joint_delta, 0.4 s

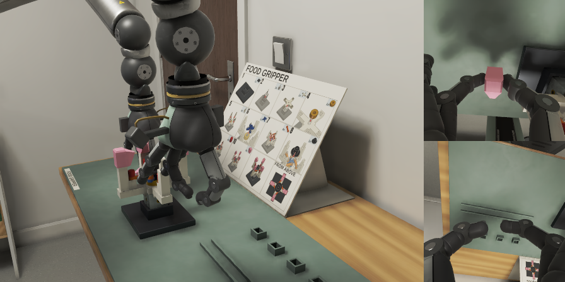R joints 129 58 -127 132 -75 12 53, 402 -290 183, 1 0 -100, -28 96 0, 14, tips 0 -17 129, 23 102 129, 0 15 131, -23 102 129. L joints 108 24 -124 115 -59 4 -92, 452 118 77, 0 0 -100, 2 -100 0, 16, tips 0 17 144, 23 -84 142, 0 -17 146, -23 -88 141. Torso joints 780. Base. Camera 172 -856 479, 40 86 -32, 90 -43 -4

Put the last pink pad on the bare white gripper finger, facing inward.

R500500500500500500500501t500500500i500500500m500500500r500500500 L598525548534448602516485t500481491i500506503m500529486r500506503 B500500500
